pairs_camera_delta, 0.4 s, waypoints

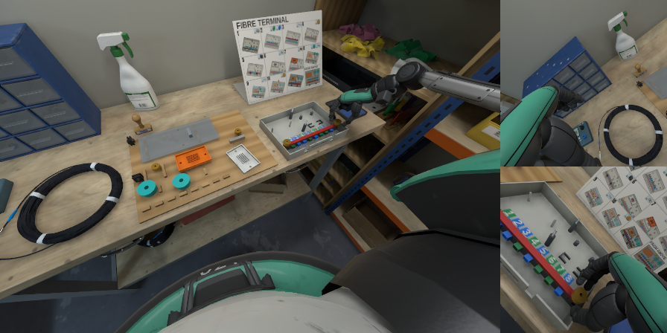R 334 -174 625, -2 58 82, -69 -60 41, 31, tips 14 24 125, 24 70 126, 6 70 126, -10 40 63, -21 39 58. L -463 -78 120, -1 57 82, 45 73 -50, 96, tips 15 12 123, 21 -106 124, 4 -106 125, -13 -107 122, -28 -104 102. Base. Head -18 52. Camera 1363, 2 -57 -82

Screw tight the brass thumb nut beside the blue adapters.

R: position x=+2 y=+0 z=+2 rotation rx=+1.4 ry=-26.4 rz=-38.2 grip=-1 thumb thumb_x=+0 thumb_y=+0 thumb_z=+0 index index_x=+0 index_y=-1 index_z=+0 middle middle_x=+0 middle_y=-1 middle_z=+0 ring ring_x=+0 ring_y=+0 ring_z=+3 little little_x=+0 little_y=+0 little_z=+2 | L: position x=+0 y=+0 z=+0
